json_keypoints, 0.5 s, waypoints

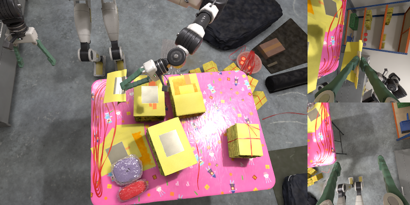R 514 -191 209, 34 0 -94, 0 -100 0, 124. L 666 189 232, 26 -89 -36, -2 -38 92, 1. Camera 1030 245 1035, -33 7 -94, 10 99 4
{"right": {"points": [472.5, -191.5, 321.5, 513.5, -119.0, 209.1, 513.9, -263.0, 208.5]}, "left": {"points": [635.1, 296.8, 275.4, 666.0, 185.4, 241.5, 666.4, 193.5, 221.8]}}

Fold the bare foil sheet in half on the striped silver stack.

{"right": {"points": [472.4, -191.7, 320.8, 513.4, -119.2, 208.4, 513.8, -263.2, 207.9]}, "left": {"points": [637.7, 319.2, 210.3, 668.8, 214.2, 160.2, 669.4, 224.5, 143.0]}}
